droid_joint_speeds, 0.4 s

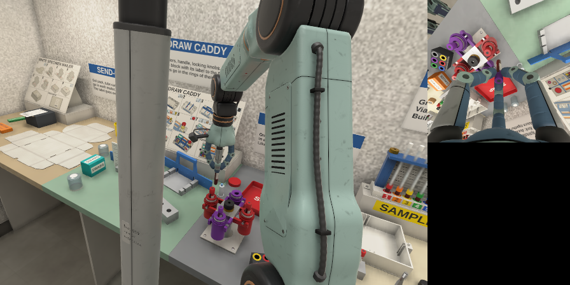R joints -39 18 104 -4 54 18, 366 294 1071, 0 1 -100, 92 39 1, 10, tips 0 -13 146, 11 6 146, -11 7 146. Torso joints 311. Base. Camera -225 36 1474, 81 38 -44, 46 -88 8

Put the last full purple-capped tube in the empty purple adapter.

[0.33, -0.06, 0.16, 0.03, -0.11, -0.34, 1.00, 0.000, 0.000, 0.000, 0.002, -0.001, 0.000, 0.000, 0.000, 0.000, 0.000, 0.000, 0.000, 0.000]
